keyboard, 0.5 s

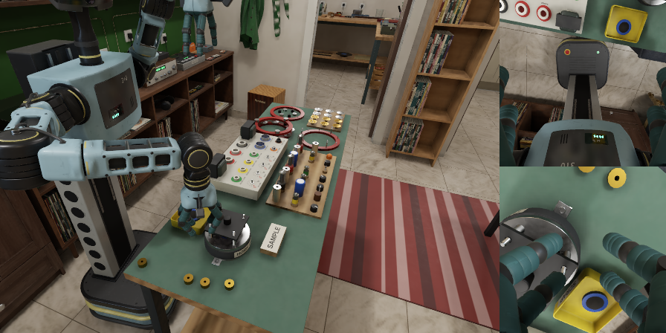R -109 541 530, 1 100 0, -98 1 -21, 30, tips 19 -23 131, 19 23 131, -19 23 131, -19 -23 131. L -130 170 851, 0 100 0, -19 0 -98, 112, tips 19 66 131, 19 -66 131, -19 -66 131, -19 66 131. Base. Camera 680, 2 56 83, 100 -3 0

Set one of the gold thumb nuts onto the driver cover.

R> a32 f76 s37 q28
